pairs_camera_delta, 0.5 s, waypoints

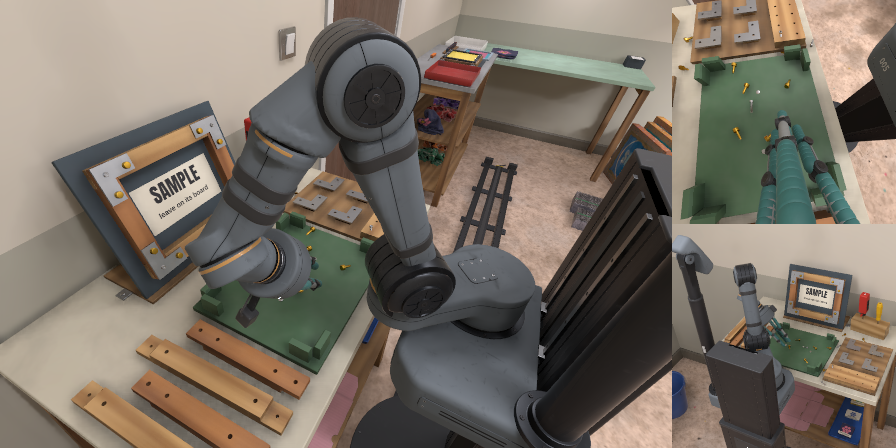R -51 100 690, 25 23 94, 95 -26 -19, 26. Base. Camera 582, 7 -78 -62

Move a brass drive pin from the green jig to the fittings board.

position x=-58 y=-32 z=+44 rotation rx=-28.7 ry=-16.5 rz=-3.0 | base forward=+0 left=+0 turn_left=+0.0
